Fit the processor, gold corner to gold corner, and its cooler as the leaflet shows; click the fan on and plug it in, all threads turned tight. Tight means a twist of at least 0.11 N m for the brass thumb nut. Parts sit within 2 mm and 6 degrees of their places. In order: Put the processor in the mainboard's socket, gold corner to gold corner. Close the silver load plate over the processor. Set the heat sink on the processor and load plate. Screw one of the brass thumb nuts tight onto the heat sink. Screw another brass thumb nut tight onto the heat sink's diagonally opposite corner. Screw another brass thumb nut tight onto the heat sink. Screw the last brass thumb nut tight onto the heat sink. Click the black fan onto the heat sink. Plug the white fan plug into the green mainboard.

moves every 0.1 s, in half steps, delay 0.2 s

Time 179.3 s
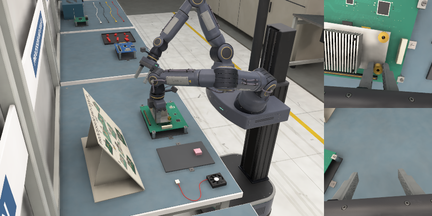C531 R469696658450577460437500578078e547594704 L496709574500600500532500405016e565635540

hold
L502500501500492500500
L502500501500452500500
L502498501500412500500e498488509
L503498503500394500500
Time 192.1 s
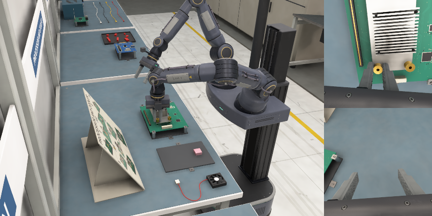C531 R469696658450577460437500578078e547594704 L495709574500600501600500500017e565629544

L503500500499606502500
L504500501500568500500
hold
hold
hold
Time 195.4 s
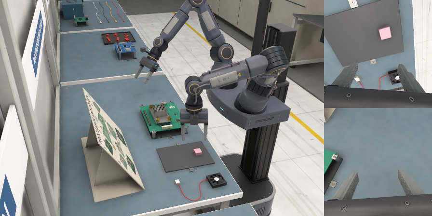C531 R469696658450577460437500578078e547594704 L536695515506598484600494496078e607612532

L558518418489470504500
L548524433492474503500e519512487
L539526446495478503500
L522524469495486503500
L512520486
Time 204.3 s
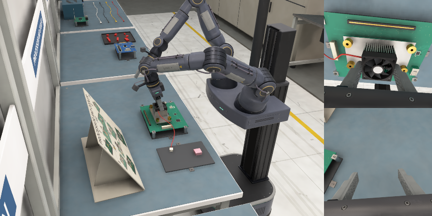C531 R469696658450577460437500578078e547594704 L498700592525597507473500596059e556624561

L501514498
L501520498
L501528498
L501536498
L501536498
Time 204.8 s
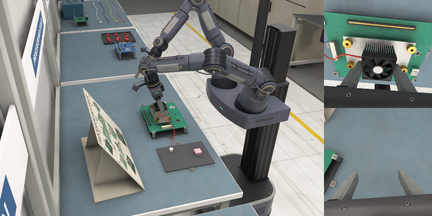C531 R469696658450577460437500578078e547594704 L499701592525597507473500596059e555625561

hold
hold
L501524498
L501512498
L501502498
L501494498
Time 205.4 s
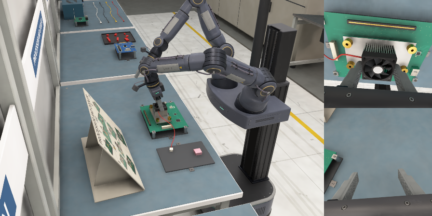C531 R469696658450577460437500578078e547594704 L499701592525597507473501596059e555625561

L501492498
hold
hold
hold
L501492498502500501519
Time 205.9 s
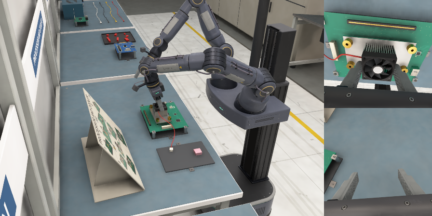C531 R469696658450577460437500578078e547594704 L499701592525597507473501596059e555625561

hold
hold
hold
hold
hold
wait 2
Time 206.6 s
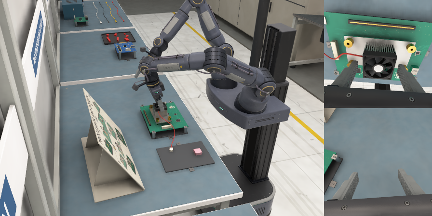C531 R469696658450577460437500578078e547594704 L499700591525597507473500596078e556624561

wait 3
L500492500
L498480499
L495462496499508502500
L495452488497518503500
L506460460493542505500
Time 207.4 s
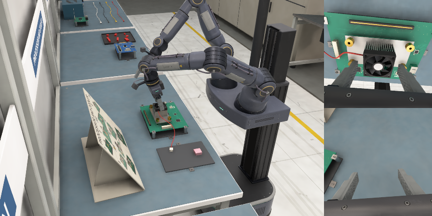C531 R469696658450577460437500578078e547594704 L498697591525597507474500596078e556624561

L517474432489566506460
L524494415485580505460e532482470
L530508409483584501460e535486464
L531518410481584494460e532488467
L530522412480582490471
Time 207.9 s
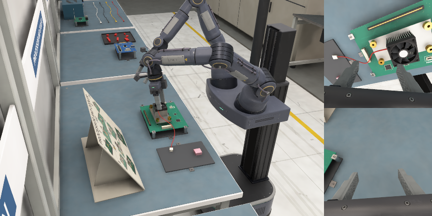C531 R469696658450577460437500578078e547594704 L501690575518597486528509596067e561618558

L530528412478584486500
L530532414476582482500
L525536420474576478500
L523540425473574473500e510508480
L517538438477562475500e505512483
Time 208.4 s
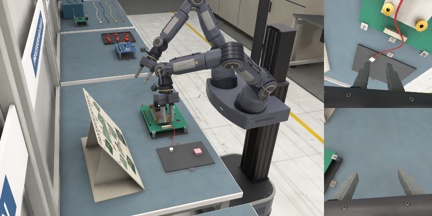C531 R469696658450577460437500578078e547594704 L508698551507589456588515546030e570615550

L513534452480548477500e496514489
L507524474486530485500
L503518487492516493500
L502508494497506497500
hold
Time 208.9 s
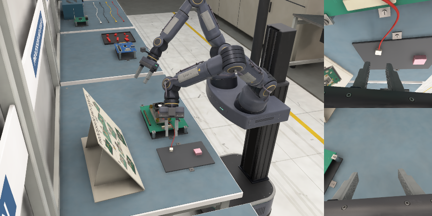C531 R469696658450577460437500578078e547594704 L511707538499579439600501500030e571617547

hold
hold
L501506498
L501514496
L501526490
L501534487
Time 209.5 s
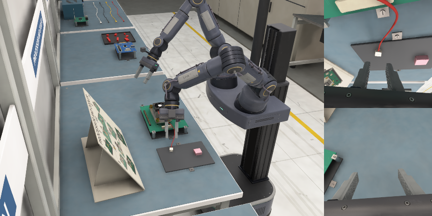C531 R469696658450577460437500578078e547594704 L512709538499579438600500498030e571618546

L502538483502502501500
L502532483
L503524487
L501514493
L501506496
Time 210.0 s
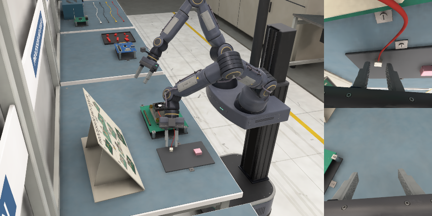C531 R469696658450577460437500578078e547594704 L511718533498579439600500498030e569622544

hold
hold
L502498501500500500470
hold
hold
hold
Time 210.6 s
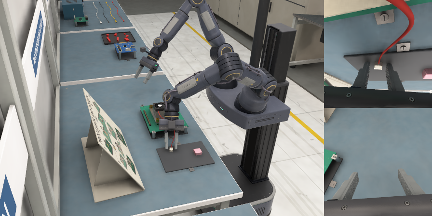C531 R469696658450577460437500578078e547594704 L511720533498579439600500498030e568624544

hold
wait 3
L503490500
L504478501500496503500
L511464512509488514500
L517454526519476524500e547466488
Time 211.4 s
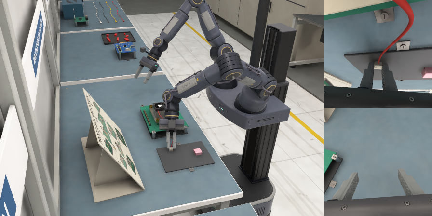C531 R469696658450577460437500578078e547594704 L511718533498579439600500498014e568623544

L530450548525466532500e560458489
L540452567531460538500
L541460584534456543500
L537470591534456543500
L532476597535456544500
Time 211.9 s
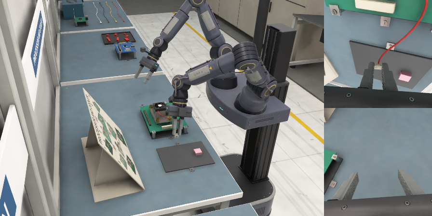C531 R469696658450577460437500578078e547594704 L518706545489589455592525529015e582612543

L525480602537456543500
L517484602535456542500
L510488604535456544500e511480521
L501492602534456543500
L495494597534458540500
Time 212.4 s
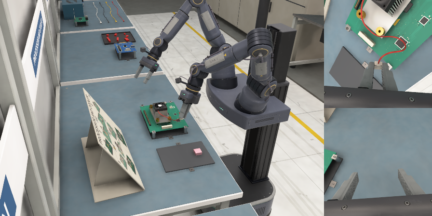C531 R469696658450577460437500578078e547594704 L525701572465591476556541573015e595601548

L488498596534458540500
L480502592532458539500e425524522
L473506591532458542500e400542526
L467510589534458543500
L468514579532462539500
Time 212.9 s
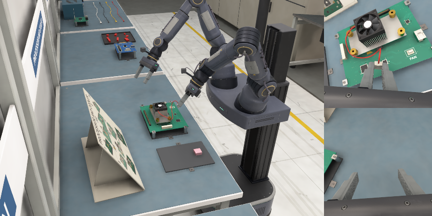C531 R469696658450577460437500578078e547594704 L521701598440578483507527596015e585602554

L473520558526466534500
L482524535519476524500
L492522515511488512500
L500514503506494505500
L501504498
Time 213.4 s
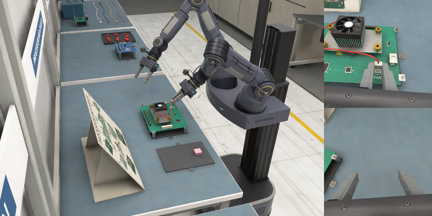C531 R469696658450577460437500578078e547594704 L514706614425562479475501597015e558617567

hold
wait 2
L501504498
L501508498499502502500
L501510498
L503510500
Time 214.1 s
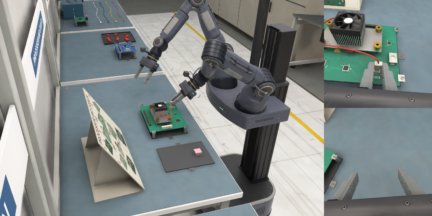C531 R469696658450577460437500578078e547594704 L514708614424562479473499596015e556619568

L503508500
L501506498
hold
L498502499
L500504500
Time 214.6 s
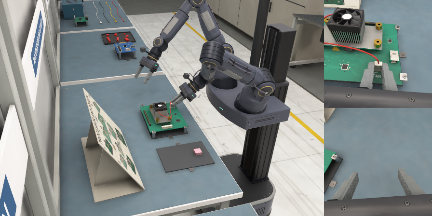C531 R469696658450577460437500578078e547594704 L514710614423561479474500596015e554621569

L503504503
L506504502
L507504501
L505504497500500497500
L504506495
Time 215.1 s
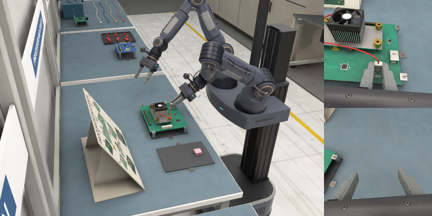C531 R469696658450577460437500578078e547594704 L513710614423560479473500596015e553622570

L501506496
L498506499
L500506500
L502506504
L503508503
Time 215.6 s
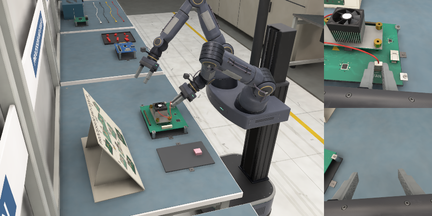C531 R469696658450577460437500578078e547594704 L514710614423561478473500596015e553622569

L506508500
L504510498
L504514498
L503516500
L503518500
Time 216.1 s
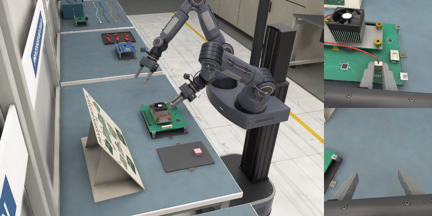C531 R469696658450577460437500578078e547594704 L514711614423560478473500596015e553622570

L503518500
hold
hold
L503504500
L503498500
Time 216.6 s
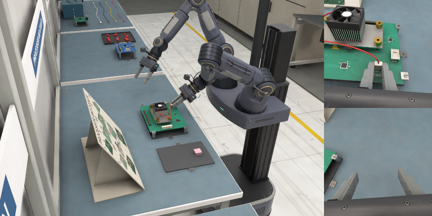C531 R469696658450577460437500578078e547594704 L514712614423559478473500596015e552623570

L503496500
hold
hold
hold
L503496500499500502514
hold
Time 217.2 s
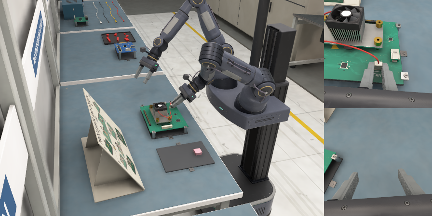C531 R469696658450577460437500578078e547594704 L514712614424562479473500596015e553622569

hold
L503496500
hold
hold
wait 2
L507494501
